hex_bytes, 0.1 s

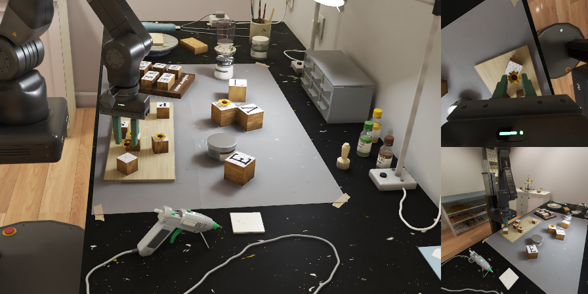R -199 669 1192, 0 100 1, -98 0 19, 30. Base. Camera 764, 2 49 87, 100 -5 0

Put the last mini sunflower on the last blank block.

80E7FA826800800800BAA800800800
